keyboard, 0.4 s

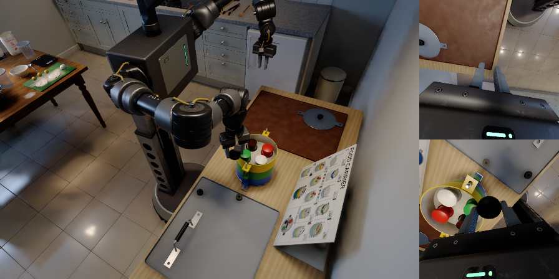R 47 788 619, 0 100 0, -96 0 -28, 51. L 234 721 1150, 0 100 0, -83 0 55, 22. Base. Camera 1013, -5 75 66, 100 7 0

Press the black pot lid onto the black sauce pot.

R> d55 r12 w68 x10
